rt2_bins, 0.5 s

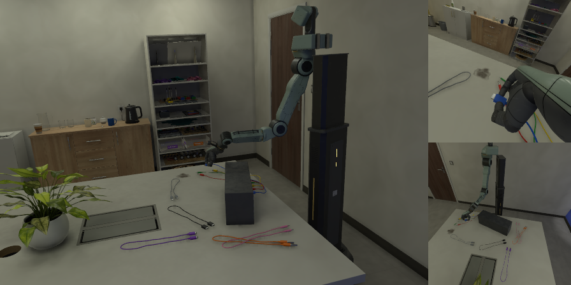R 459 499 864, 12 34 -93, 94 -33 0, 6, tips 22 37 128, 24 72 131, 8 54 75, -13 52 67. Base. Camera -1241 1668 1574, 78 -57 -26, -60 -80 -5

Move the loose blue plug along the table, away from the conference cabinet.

0 128 128 88 128 128 128 255 128 128 128 128 128 128 128 128 128 128 128 128 128 128 128
